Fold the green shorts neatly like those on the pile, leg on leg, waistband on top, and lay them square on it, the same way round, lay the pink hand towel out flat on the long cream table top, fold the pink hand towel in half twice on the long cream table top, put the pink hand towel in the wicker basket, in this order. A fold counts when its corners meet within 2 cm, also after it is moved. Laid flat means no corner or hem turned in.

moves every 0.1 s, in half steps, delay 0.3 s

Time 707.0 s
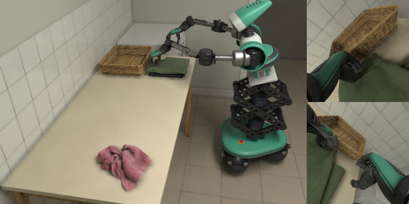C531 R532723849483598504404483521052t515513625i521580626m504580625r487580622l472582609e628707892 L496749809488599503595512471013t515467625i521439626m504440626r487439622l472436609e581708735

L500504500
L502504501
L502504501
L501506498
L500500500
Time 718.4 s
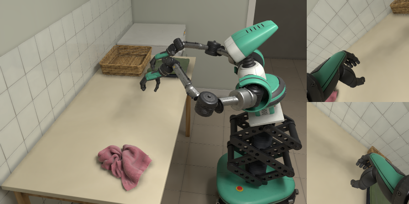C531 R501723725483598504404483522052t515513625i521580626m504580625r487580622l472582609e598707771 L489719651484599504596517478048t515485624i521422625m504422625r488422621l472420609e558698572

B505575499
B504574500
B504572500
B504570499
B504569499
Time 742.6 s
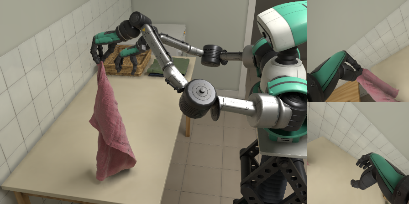C531 R465658588483598505404483523052t515513625i521580626m504580625r487580622l472582609e567652608 L450615526466594507592534480000t515461624i521455624m508450626r487453622l472451609e531621456

R501490498499500502500
R503498499
hold
hold
hold
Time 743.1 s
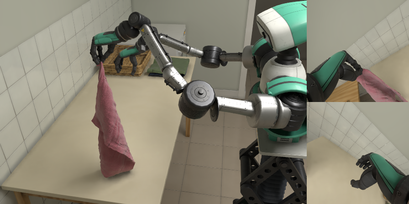C531 R464658588483598505404483523052t515513625i521580626m504580625r487580622l472582609e567653607 L450615526467594508592534480000t515461624i521455624m508450626r487453622l472451609e531622457

hold
hold
hold
hold
hold
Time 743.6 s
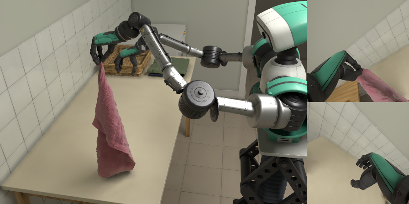C531 R464658588483598505404482523052t515513625i521580626m504580625r487580622l472582609e567653608 L450615526467594508592534480000t515461624i521455624m508450626r487453622l472451609e531622457

hold
hold
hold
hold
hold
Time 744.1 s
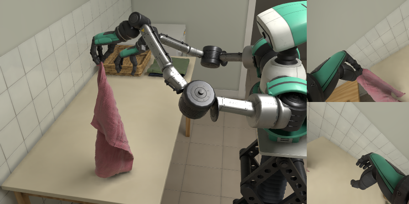C531 R464658588483598505404482523052t515513625i521580626m504580625r487580622l472582609e567653608 L450615526467594508592534480000t515461624i521455624m508450626r487453622l472451609e531622457

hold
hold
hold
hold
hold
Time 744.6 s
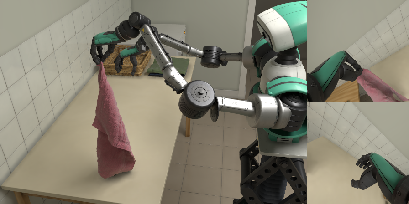C531 R464658588483598505404482523052t515513625i521580626m504580625r487580622l472582609e567653608 L450615526467594508592534480000t515461624i521455624m508450626r487453622l472451609e531622457

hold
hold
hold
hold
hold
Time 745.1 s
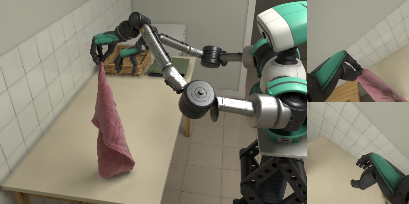C531 R464658588483598505404482523052t515513625i521580626m504580625r487580622l472582609e567653608 L450615526467594508592534480000t515461624i521455624m508450626r487453622l472451609e531622457

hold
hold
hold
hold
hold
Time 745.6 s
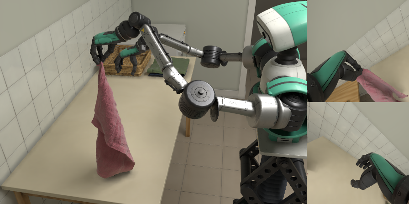C531 R464658588483598505404482523052t515513625i521580626m504580625r487580622l472582609e567653608 L450615526467594508592534480000t515461624i521455624m508450626r487453622l472451609e531622457

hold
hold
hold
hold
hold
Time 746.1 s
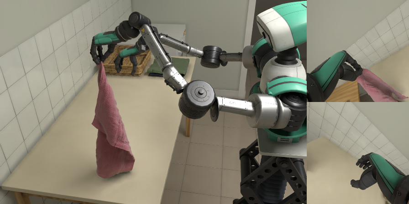C531 R464658588483598505404482523052t515513625i521580626m504580625r487580622l472582609e567653608 L450615526467594508592534480000t515461624i521455624m508450626r487453622l472451609e531622457

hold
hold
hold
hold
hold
